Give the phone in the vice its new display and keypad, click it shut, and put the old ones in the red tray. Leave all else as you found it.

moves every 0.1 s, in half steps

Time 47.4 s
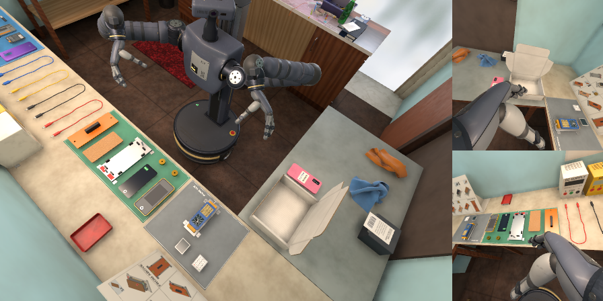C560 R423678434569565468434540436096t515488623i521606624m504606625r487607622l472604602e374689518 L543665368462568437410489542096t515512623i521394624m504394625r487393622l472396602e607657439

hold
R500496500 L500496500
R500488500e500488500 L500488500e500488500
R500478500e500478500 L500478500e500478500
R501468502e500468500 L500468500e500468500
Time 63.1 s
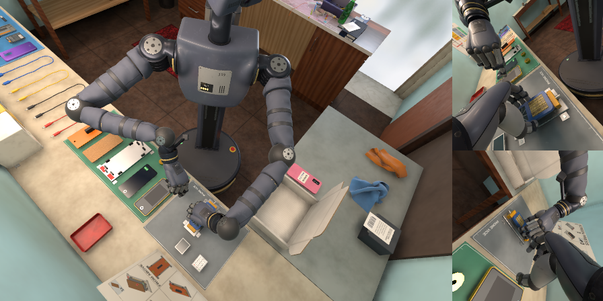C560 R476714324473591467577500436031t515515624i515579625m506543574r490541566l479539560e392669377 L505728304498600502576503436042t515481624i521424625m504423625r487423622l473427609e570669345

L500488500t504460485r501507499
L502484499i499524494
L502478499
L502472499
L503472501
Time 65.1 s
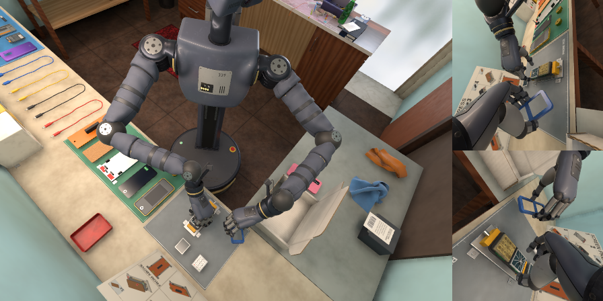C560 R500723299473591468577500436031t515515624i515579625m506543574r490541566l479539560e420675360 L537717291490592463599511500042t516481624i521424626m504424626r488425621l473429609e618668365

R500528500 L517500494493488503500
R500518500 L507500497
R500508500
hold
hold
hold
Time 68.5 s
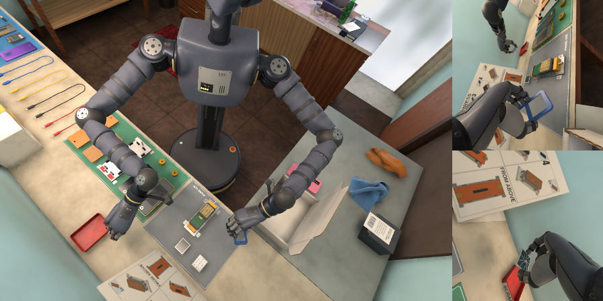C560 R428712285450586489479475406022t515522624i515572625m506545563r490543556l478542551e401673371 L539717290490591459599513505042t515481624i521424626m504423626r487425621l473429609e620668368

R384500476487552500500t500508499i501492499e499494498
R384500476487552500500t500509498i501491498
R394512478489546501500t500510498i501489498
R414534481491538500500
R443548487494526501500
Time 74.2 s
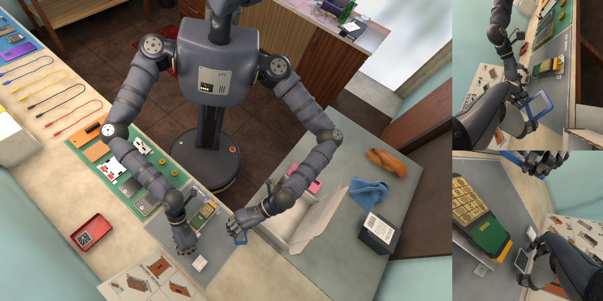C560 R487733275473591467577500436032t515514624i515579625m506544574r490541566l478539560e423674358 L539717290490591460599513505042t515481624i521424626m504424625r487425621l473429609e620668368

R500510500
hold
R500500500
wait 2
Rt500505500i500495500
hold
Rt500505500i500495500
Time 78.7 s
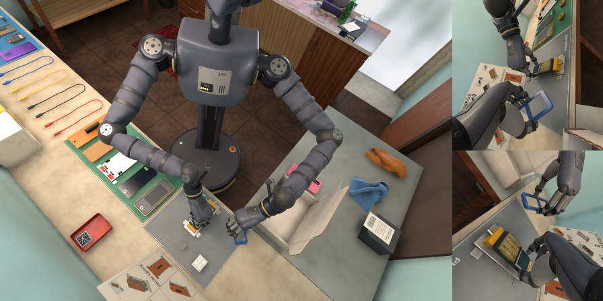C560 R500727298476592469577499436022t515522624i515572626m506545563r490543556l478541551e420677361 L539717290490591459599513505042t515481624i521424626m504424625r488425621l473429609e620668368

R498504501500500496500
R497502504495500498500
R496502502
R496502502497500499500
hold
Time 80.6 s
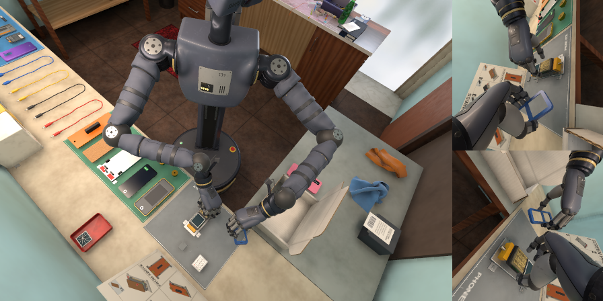C560 R508726308473591467577499436032t515515624i515579625m506543573r490540562l479539557e424678360 L540717290490591459599513505042t515481624i521424626m504424625r488425621l473429609e620668368

R506522508m500500501r500500502l501500502
Rr500500502l500500502
Rr500500502
Rr500500502
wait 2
Rt500505500i500495500
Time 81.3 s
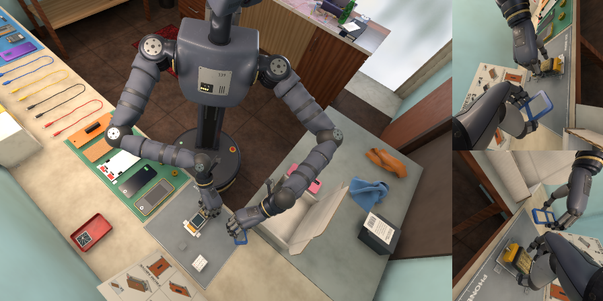C560 R509728309473591468577500436032t515515624i515579625m506543574r490540566l478539560e425680360 L539717290490591459599513505042t515481624i521424626m504424625r488425621l473429609e620668368

R500498500
Rt500505500
R500498500t500504500i501496500
Rt500499500
Rt500501500i500499500
Rt500506499i500496499m500500499r500500499l501500499
Ri500494499m500500497r500500497l501500497
Rt500507499i501493499
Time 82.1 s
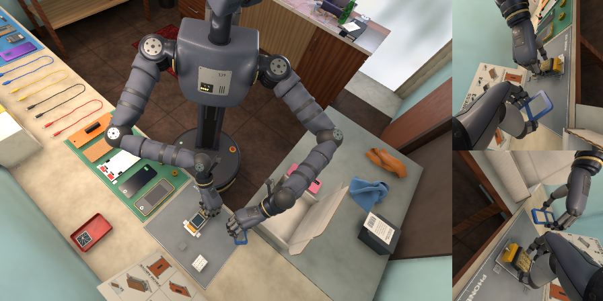C560 R509728309473591467577500436023t515520624i515573625m507543573r490540565l479539559e425680360 L539717290490591459599513505042t515481624i521424626m504424625r488425621l473429609e620668368

Rm500500497r500500497
R500496500t501506499m500500497r500501497l500501498 Lt501460485m501515495r499504500
R500490500m500500497
R500474500t501507499i501493499m500500497r500501498l500501498
R496456500t500505500i500495500m500500497r500501498l500501498
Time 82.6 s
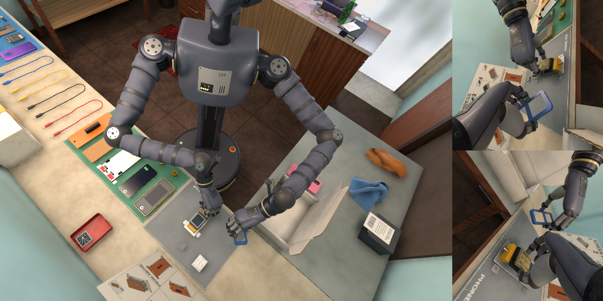C560 R509725309473591468577500436022t515521624i515572625m507544568r490541561l479540555e425679359 L539717290490591460599513505042t514481624i521424626m504424625r487425622l473429609e620668368

R484442499500506500500t500504500i500496500m500501498
R466438494500516500500
R435454485498530501500m500500501
R405476477496542500500e458486514
R388492474497548499500e450490520
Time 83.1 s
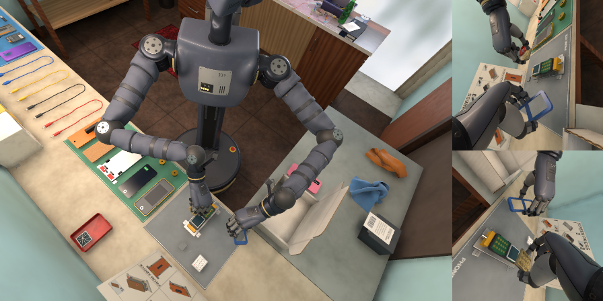C560 R495712306467590472561498421022t515521624i515572625m507544567r490541559l478541554e418673360 L540717290490591459599513505042t514481624i521424626m504424625r487425622l473429609e620668368

R381498475497550499500e451494523
R381502473496552500500
R382502472496552500500t500505499i500495499m500500499
R381504473496552502500t501507499i501494499r500501499l500500499
R381502473496552502500t500508499i501492499m500501498r499501498
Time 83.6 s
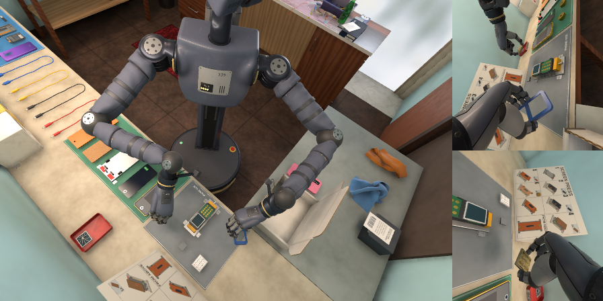C560 R461712299458590488517495402022t515521624i515572625m507544566r490542559l478541553e406673367 L539717290490591459599513505042t514481624i521424626m504424625r487425622l473429609e620668368

R381502473497552499500t500506499i501494499m500501498l500501499e473492517
R381502473496552500500t500505499i501495499e477488513
R381500473496552500500t500504499i500496499e483492510 Lt503460485m500515495r501506499
R381500473496552500500t500505499i500495499m500500501l501500500e488496508
R380502471496552500500i500496499r500500501l501499501e493494503
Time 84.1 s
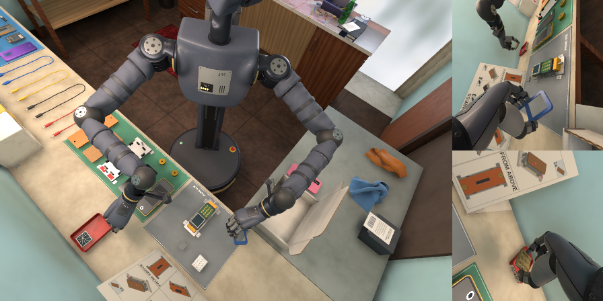C560 R428713292458590507467491406023t515521624i515572625m507545565r489542558l478542552e400671371 L539717290490591459599513505042t515481624i521424626m504424625r487425622l473429609e620668368

R382506472496548500500t501506499i501494499
R398524478498542501500t500507499i501493499r501500500l501500500
R422544484498534501500t500508499i501492499m500500498r500500498l500501499
R457552489498520501500t500509499i501491499r500501498l500501498
R485546496t501511498i501490498m500500498
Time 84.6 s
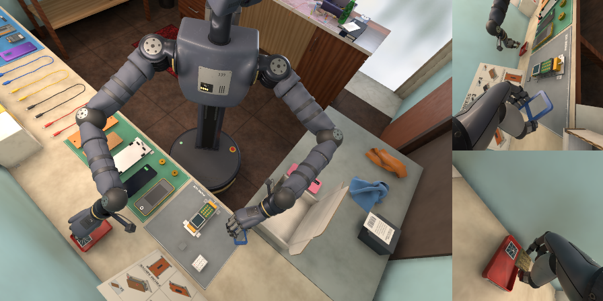C560 R404721287463591519436490424022t515521624i515572625m507545564r490542557l478542552e402673370 L539717290490591459599513505042t515481624i521424626m504424625r487425622l473429609e620668368

R498528501
Rt501507499i501493499m500500499r500500499
Rt501503499i501497499m500500501r500499500
Rm500500502r500499501l500499501
Rt500504499r500499502l501499502
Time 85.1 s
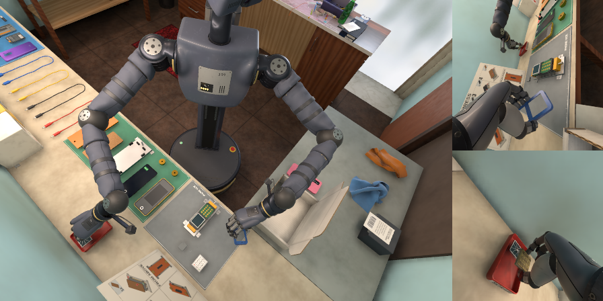C560 R404724287463591519436489424023t516521624i515572625m507545564r490542557l478542551e402675370 L539717290490591459599513505042t515481624i521424626m504424625r487425622l473429609e620668368

Ri500496500m500499502r500500502
hold
hold
R503516501497500499500
R503534501
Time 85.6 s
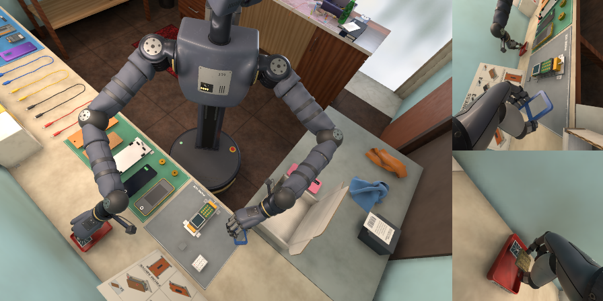C560 R404726287463591518436489424022t515521624i515573625m507544566r490542559l479541553e402675370 L539717290490591459599513505042t515481624i521424626m504424625r487425622l473429609e620668368

R501540502
R501534502497500499500
R501520502e500502500
R501506502
hold
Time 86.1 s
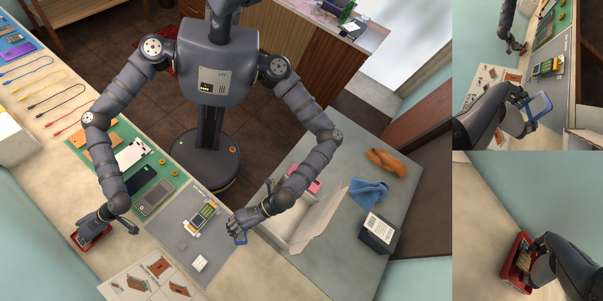C560 R404733288463591517436488424022t515521624i515573625m507544566r490542559l479541553e403677371 L539717290490591459599513505042t515481624i521424626m504424625r487425622l473429609e620668368

hold
Rt501503500m500500501
R500498500t500501500i500499500m500500501
R500496500t500499500i500501500m500500499
R500496500t500498500i500502500m500500499
R500496500t500497500i500504500
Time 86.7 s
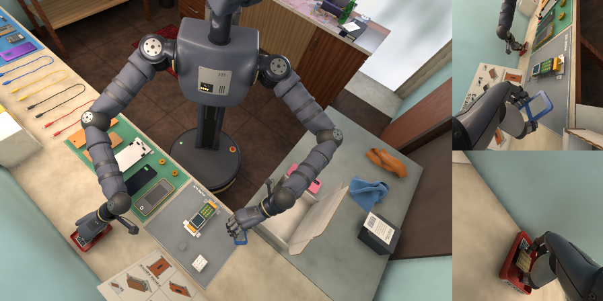C560 R404732288463591517436488424025t515519624i515574625m507544566r490542559l479541553e403677371 L539717290490591460599513505042t515481624i521424626m504424625r487425622l473429609e620668368

R500490500t500497500
R500474500i500503500m500500503r500500502l500500502
R501454502t500498500m500500505r500500503l500498503
R509438500500496500500m500500506r500501503l501498503
R520430499501492502500m500500505r500500502l501498503
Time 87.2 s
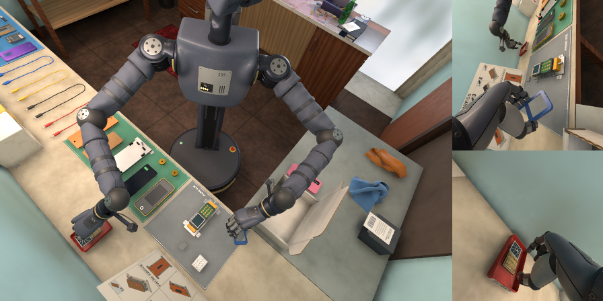C560 R405721288463591516438488423029t515516624i515578625m507544571r490542562l479539556e401674371 L539717290490591459599513505042t515481624i521424626m504424625r487425622l473429609e620668368

R547436500503480501500r500500502l500500502
R577448499503468501500m500500502l500500502
R605470497504458503500r500500502e511488486 Lt504460485r500505499
R623490497505450502500l500500502e520494482
R629502496505446502500r500499501e526502481
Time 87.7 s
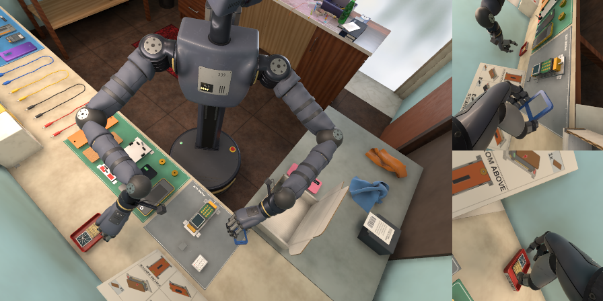C560 R427712287458590506465490407029t515516624i515578625m507544574r490542564l479539559e403670368 L539717290490591460599513505042t516481624i521424626m504424625r487426621l473429609e620668368

R629502492504444500500e532504478
R626502486504444500500r500499501e537502476
R625502478504446500500e544498472
R623504470504446500500r500499501
R621502465504444500500
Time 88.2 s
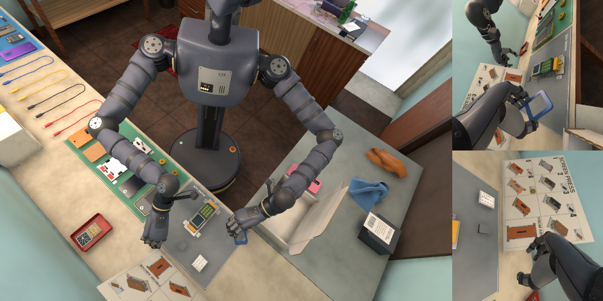C560 R463713281458590488517494402029t515516624i515578625m507544574r490541565l478539560e414671361 L539717290490591459599513505042t516481624i521424626m504424625r487426621l473429609e620668368

R617502457504444500500
R614502450504446500500
R614502446503446501500e580482468
R609506446502446499500
R591528454502454499500
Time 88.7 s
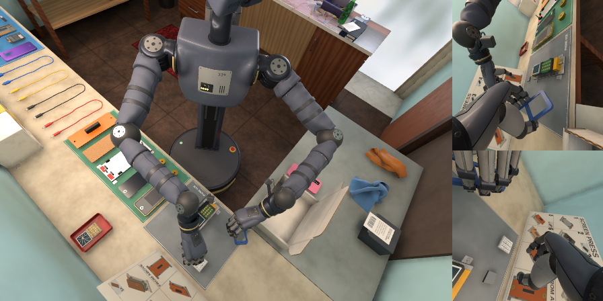C560 R497714265469590471568500426029t515516624i515578625m507544574r490540566l479539560e435667352 L539717290490591459599513505042t516481624i521424626m504424625r487426621l473429609e620668368

R570548465502466499500
R539558479502482499500 Lt501460485m500514496
R512552492499494498500
R499532498499498498500
R497510499
